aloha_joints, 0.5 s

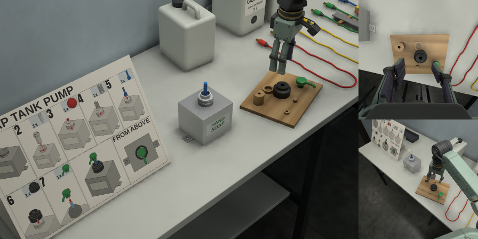R joints 39 105 -73 107 -71 101 -123, 656 134 135, 1 0 -100, 26 -97 0, 64. Torso joints 577. Camera -77 1159 1001, 57 -49 -66, -66 -75 -2
[0.678, 1.831, -1.273, 1.866, -1.234, 1.764, -2.143, 0.53, 0.577]

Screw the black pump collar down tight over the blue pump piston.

[0.715, 1.756, -1.354, 1.947, -1.319, 1.700, -2.144, 0.53, 0.577]
